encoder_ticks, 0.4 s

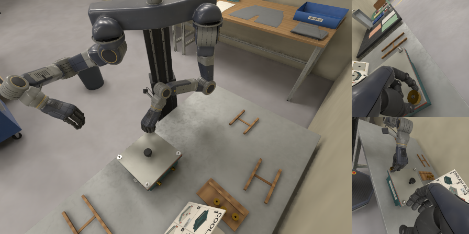R joints 107 70 -69 95 110 -109 -80, 266 -436 322, 0 -1 -100, 26 97 -1, 40, tips 15 19 124, 21 74 126, 4 74 125, -13 75 122, -28 76 109. L joints -19 2 -49 107 -8 -72 15, 241 -135 126, 0 0 -100, -60 80 0, 6, tips 3 -34 125, 29 -64 126, 6 -45 70, -10 -42 63, -22 -41 56. Torso joints 752. Base. Camera 855 -88 916, -64 10 -76, 22 97 -5
3261,2849,1263,3127,3298,806,1139,40,15,19,124,21,74,126,4,74,125,-13,75,122,-28,76,109,1834,2066,1492,3264,1957,1230,2218,6,3,-34,125,29,-64,126,6,-45,70,-10,-42,63,-22,-41,56,752,0,0,2048

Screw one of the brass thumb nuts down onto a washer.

3261,2849,1263,3127,3298,806,1139,40,15,19,124,21,74,126,4,73,125,-13,75,122,-28,77,109,1835,2064,1492,3263,1959,1232,2214,13,2,-27,124,26,-70,126,6,-45,70,-10,-42,63,-21,-41,56,752,0,0,2048
